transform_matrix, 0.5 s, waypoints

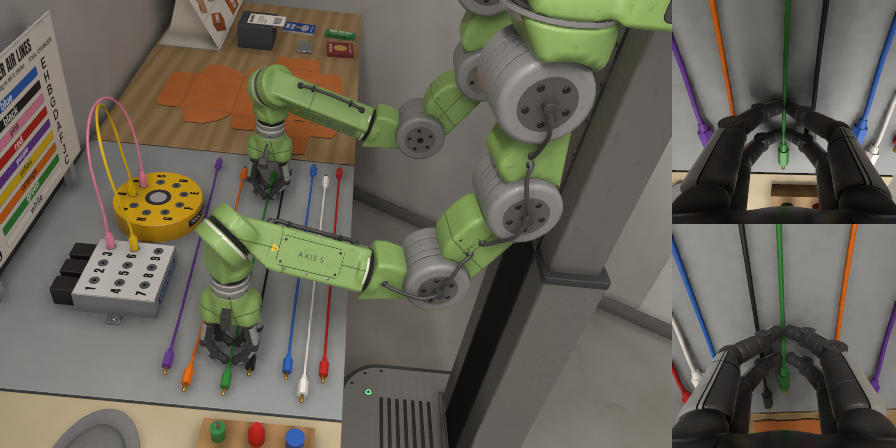R 442 -208 16, 0 0 -100, 100 -2 0, 0, tips 18 -8 147, 18 7 148, -18 9 148, -18 -9 148. L 442 237 15, 1 1 -100, -100 0 -1, 0, tips 18 8 147, 18 -8 147, -18 -9 147, -18 9 147. Base. Camera 306 867 839, -2 -76 -64, -99 -5 9
right matrix: 0.015 1.000 0.005 0.442 1.000 -0.015 0.001 -0.208 0.001 0.004 -1.000 0.016; gripper: 0.000; thumb: 0.018 -0.008 0.147; index: 0.018 0.007 0.148; middle: -0.018 0.009 0.148; ring: -0.018 -0.009 0.148
left matrix: 0.001 -1.000 0.006 0.442 -1.000 -0.001 0.006 0.237 -0.006 -0.006 -1.000 0.015; gripper: 0.000; thumb: 0.018 0.008 0.147; index: 0.018 -0.008 0.147; middle: -0.018 -0.009 0.147; ring: -0.018 0.009 0.147
base: 0.000 0.000 0.000

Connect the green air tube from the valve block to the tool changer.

right matrix: 0.015 1.000 -0.002 0.441 1.000 -0.015 0.005 -0.207 0.005 -0.002 -1.000 0.020; thumb: 0.018 0.011 0.139; index: 0.018 -0.018 0.135; middle: -0.018 -0.017 0.135; ring: -0.018 0.016 0.135
left matrix: 0.001 -1.000 -0.001 0.442 -1.000 -0.001 0.001 0.236 -0.001 0.001 -1.000 0.020; thumb: 0.018 -0.006 0.142; index: 0.018 0.011 0.139; middle: -0.018 0.010 0.139; ring: -0.018 -0.010 0.139
